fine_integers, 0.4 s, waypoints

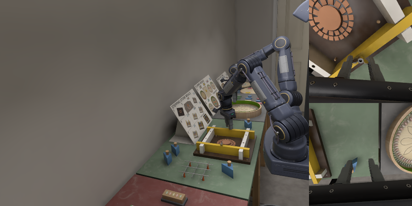R 392 -331 1017, 0 0 -100, -1 -100 0, 36. L 391 -106 910, -8 -7 -99, 68 -73 0, 34. Base. Camera 100 1275 1564, 49 -82 -30, -87 -48 -13
39163,-33079,101693,-31408,107,11,3574,39089,-10635,91017,28848,11329,-1525,3422,0,0,0

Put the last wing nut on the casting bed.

39163,-33090,101689,-31406,107,13,3574,39098,-10644,90654,30357,7034,-1615,2433,0,0,1
